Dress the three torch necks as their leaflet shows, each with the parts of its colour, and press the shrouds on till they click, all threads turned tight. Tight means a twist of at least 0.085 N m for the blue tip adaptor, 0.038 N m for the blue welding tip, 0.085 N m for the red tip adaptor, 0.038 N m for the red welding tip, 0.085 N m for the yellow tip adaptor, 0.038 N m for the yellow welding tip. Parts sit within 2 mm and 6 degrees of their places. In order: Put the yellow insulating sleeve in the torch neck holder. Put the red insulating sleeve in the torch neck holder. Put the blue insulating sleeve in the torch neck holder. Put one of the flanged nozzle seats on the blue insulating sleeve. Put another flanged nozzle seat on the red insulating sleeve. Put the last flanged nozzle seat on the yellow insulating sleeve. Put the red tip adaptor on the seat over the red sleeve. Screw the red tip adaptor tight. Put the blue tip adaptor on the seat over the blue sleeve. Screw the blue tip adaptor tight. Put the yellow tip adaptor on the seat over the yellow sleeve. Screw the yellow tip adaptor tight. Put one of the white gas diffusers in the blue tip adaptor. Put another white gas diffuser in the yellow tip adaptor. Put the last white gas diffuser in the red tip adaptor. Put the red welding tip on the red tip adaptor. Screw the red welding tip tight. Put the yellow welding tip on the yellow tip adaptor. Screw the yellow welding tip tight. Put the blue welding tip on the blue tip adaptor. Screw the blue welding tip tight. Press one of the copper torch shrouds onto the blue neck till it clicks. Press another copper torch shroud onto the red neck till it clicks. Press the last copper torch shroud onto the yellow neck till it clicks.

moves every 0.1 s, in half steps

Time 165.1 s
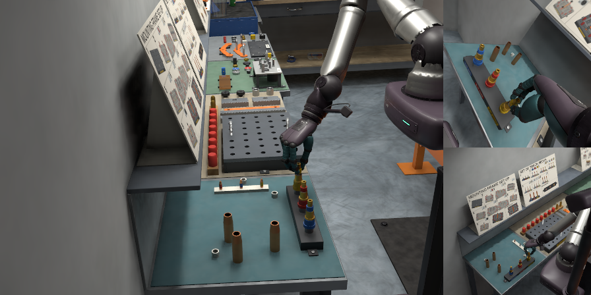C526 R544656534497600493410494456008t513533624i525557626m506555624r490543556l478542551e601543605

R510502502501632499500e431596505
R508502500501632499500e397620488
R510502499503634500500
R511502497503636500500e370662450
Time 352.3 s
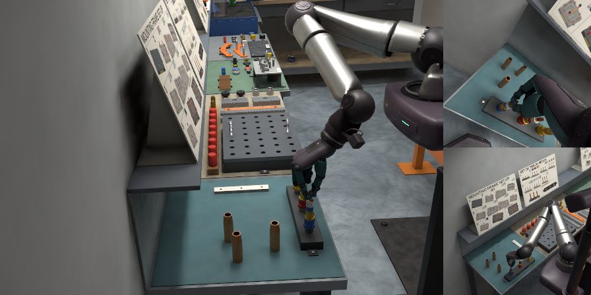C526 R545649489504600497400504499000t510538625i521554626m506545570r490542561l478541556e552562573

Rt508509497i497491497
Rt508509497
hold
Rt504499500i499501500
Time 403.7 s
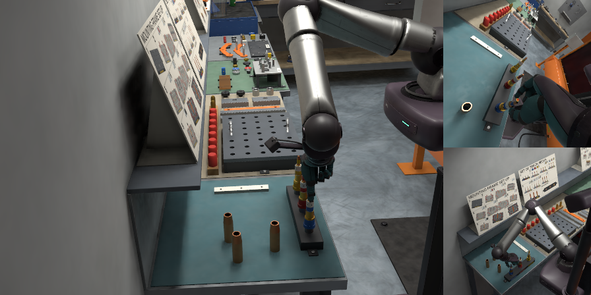C526 R545648489502600498511502599014t515526624i515568625m507543574r490540566l479539560e544547535

hold
R501498501
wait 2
Rt500505500i500496500
hold
Ri500496500
Rt500504500i500496500
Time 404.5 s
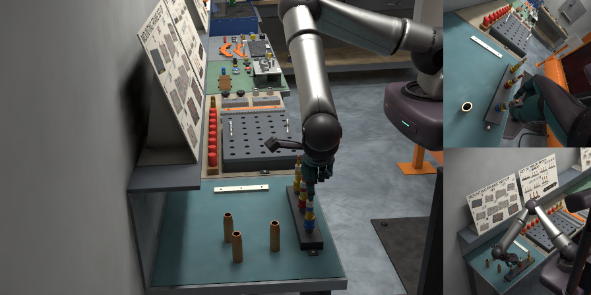C526 R545648489502600498511502599008t515531624i516564625m507543574r490540566l479539560e544547535

Rt500504500i500496500
Rt500504500i500495500
Rt500504500i500495500
Rt500504500i501495500
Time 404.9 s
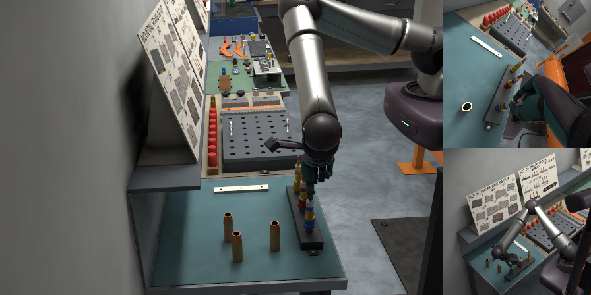C526 R545648489502600498511502599001t515535624i516559625m507543574r490540566l479539560e544547535

Rt500501500i501495500
Rt500499500
Rt501507498i501494498m500500499r500500499l500500499
Rt501514496i502488495m500500497r500500497l500500498
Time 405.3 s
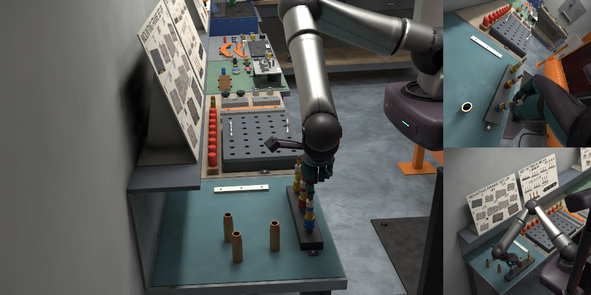C526 R545648489502600498511502599000t515536625i516556626m507543574r490540566l479539559e544547535

R501500501t502519493i503484492l501500497
Rm500500497r500500497
Rt501515495i502486495m500500497r500500497l501501497
Rt500509497i500491497m500500497r500500497
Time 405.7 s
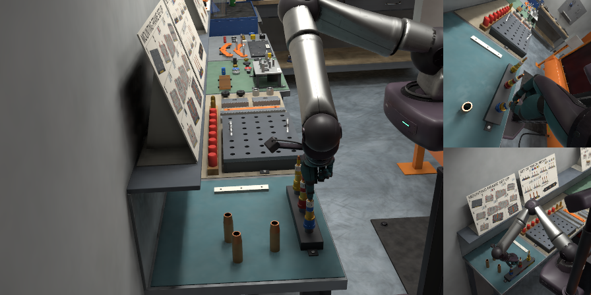C526 R545648489502600498511502599000t515537624i518555625m507543571r490540562l479539557e544547535

Rt501507498i500493498m500500497r500500497l500500498
Rm500500497r500500497l500500498
Rt501508498m500500497l500500498
Rm500500497r500501498l500501498
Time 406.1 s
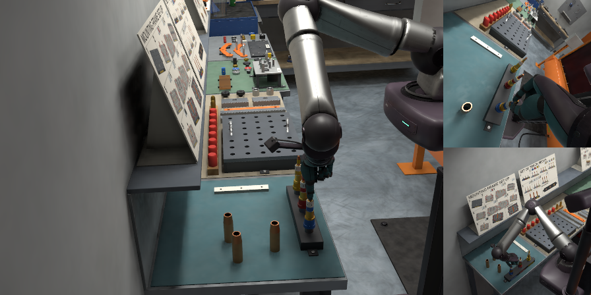C526 R545648489502600498511502599000t515536624i517556625m507544566r491540559l479540553e544547535

hold
hold
Rm500501498r499501499l500501499
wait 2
R501500501500518500500
R501500501501550499500
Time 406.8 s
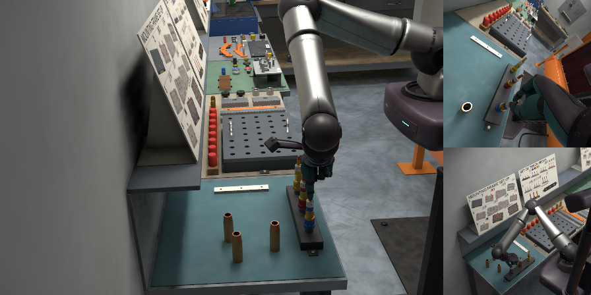C526 R545648489502600498513502599000t515537625i517556625m507545563r490541557l478541552e544547535

R500500503503580497500
R500500503503596497500
R501500504503602497500t502510497i501491497r500501499
R503500503503602497500t503512496i501489496l500501499
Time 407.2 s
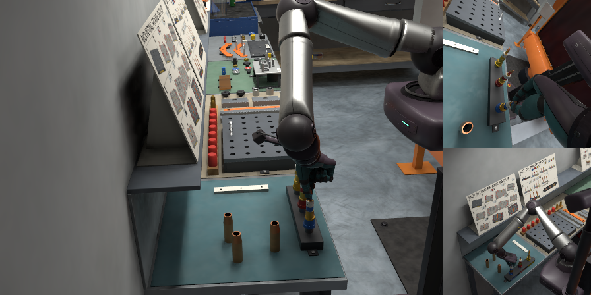C526 R545648489502600498552500585000t513537624i517556625m507545563r490541557l478541552e543550539

R503498503503604497500t504513495i501488495
R501498501503602497500t505515495i502486495r500501499
R501498501503602497500t506513496i502488496
R501498501503602497500t506508498i501494498
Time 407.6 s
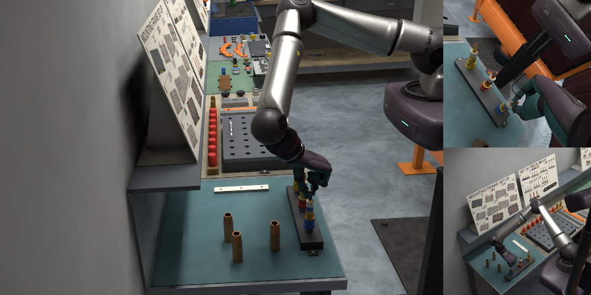C526 R545648489502600499594498534000t511537624i517555625m507545563r490543556l478542551e544552548

R501498501503604497500t507508498
R501498501503604497500
R503498500501602499500t502508497i501492497
R503498500501600499500t499508497i501490496
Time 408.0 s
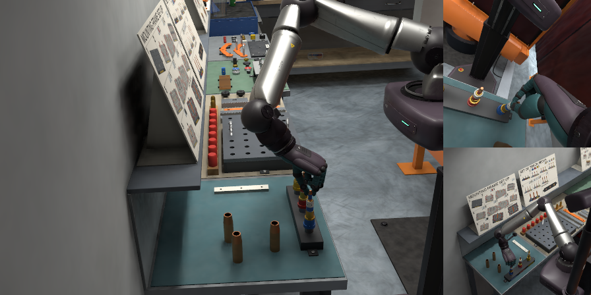C526 R545648490504600500597496475000t518541623i517554625m507545563r490543556l478542551e548551560

R501498501501600499500t499508497i502489495
R500498500501598499500t498509497i502487495
R500498500501592499500t499511496i502487495
R500498500503584500500
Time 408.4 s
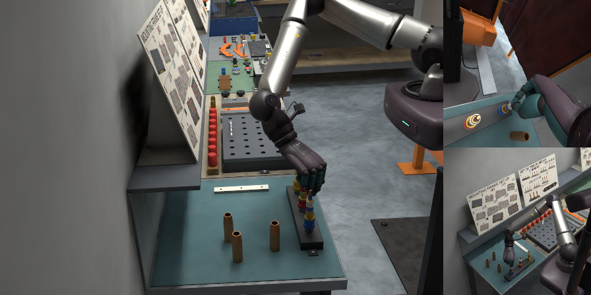C526 R546648490505600500568496427000t517543623i517552624m507545563r490543556l478542551e556547571

R500498500503580500500t499512495
R500498500503578500500i503486494
R501498501501574501500
R501498501501570501500t498496501i500499500m499499511r500497510l501497509
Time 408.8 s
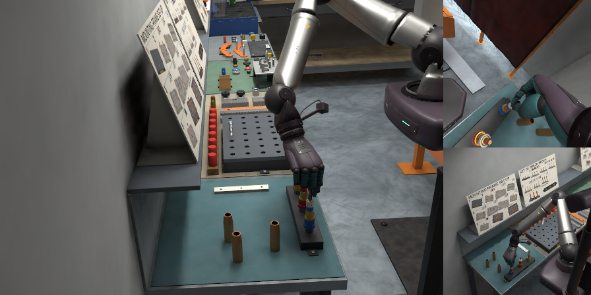C526 R546648490506600499529497404000t517543623i519553625m507545563r490543556l478542551e562540576

R501498501501568501500t499503499i499494498m499499509r500498509l501497507
R503498500503564500500t500509497i500488495m500500505r500499504l501499504
R500498500501546501500t501514494i502485493m500500497r500500497l500500498
R500500500500498500500t500514495r500500497l501500497
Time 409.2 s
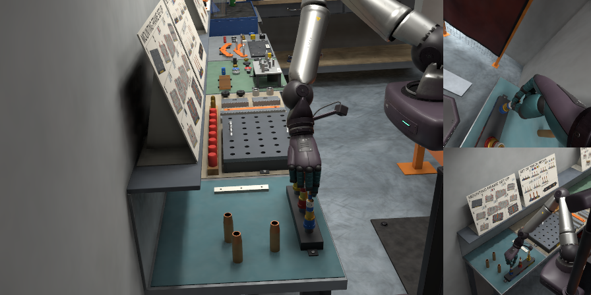C526 R547648490506600498493499400000t517542623i518552625m506544570r490541562l479540556e566533575

Rm500500497r500500497l501501498
Rt500513495m500500497r500501497l501501498
R504498502m500500497l500500498
Rm500500497r500501497l500500498
